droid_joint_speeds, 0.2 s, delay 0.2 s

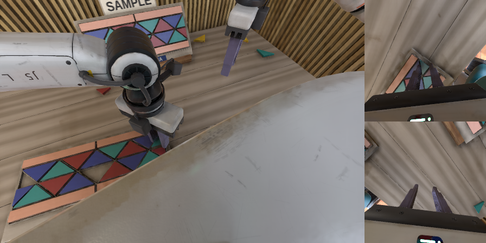R joints 88 74 -70 115 97 -107 10, 381 -359 970, 0 0 -100, 52 -85 0, 48. L joints 103 1 -98 106 -80 79 45, 304 -66 887, 0 0 -100, -85 -53 0, 27. Torso joints 311. Base. Camera 128 -35 1265, 44 -27 -86, -52 -86 0

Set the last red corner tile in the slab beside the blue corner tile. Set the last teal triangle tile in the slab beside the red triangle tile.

[-0.01, 0.01, 0.00, -0.03, -0.02, 0.01, -0.04, 0.62, 0.01, 0.00, 0.01, 0.00, 0.01, 0.01, 0.00, 0.68, 0.000, 0.000, 0.000, 0.00]
